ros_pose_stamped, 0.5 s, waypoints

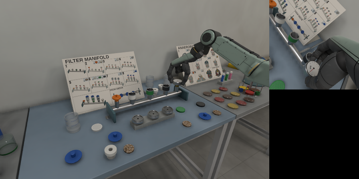R 564 -148 145, 0 1 -100, 100 -4 0, 42, tips 19 24 148, 31 86 150, 8 85 150, -14 51 68. Camera 293 628 473, 53 -73 -43, -81 -58 0
pose: {position: {x: 0.5637, y: -0.1475, z: 0.1452}, orientation: {x: -0.720, y: -0.694, z: -0.001, w: 0.003}}
gripper: {position: 0.0418}
thumb: {thumb_x: 0.0192, thumb_y: 0.0244, thumb_z: 0.1483}
index: {index_x: 0.0308, index_y: 0.0856, index_z: 0.1501}
middle: {middle_x: 0.0080, middle_y: 0.0850, middle_z: 0.1495}
ring: {ring_x: -0.0135, ring_y: 0.0514, ring_z: 0.0677}

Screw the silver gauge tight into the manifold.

pose: {position: {x: 0.5876, y: -0.2151, z: 0.1653}, orientation: {x: -0.781, y: -0.624, z: 0.001, w: 0.000}}
gripper: {position: 0.0271}
thumb: {thumb_x: 0.0207, thumb_y: 0.0463, thumb_z: 0.1435}
index: {index_x: 0.0293, index_y: 0.0733, index_z: 0.1477}
middle: {middle_x: 0.0080, middle_y: 0.0746, middle_z: 0.1463}
ring: {ring_x: -0.0135, ring_y: 0.0506, ring_z: 0.0682}
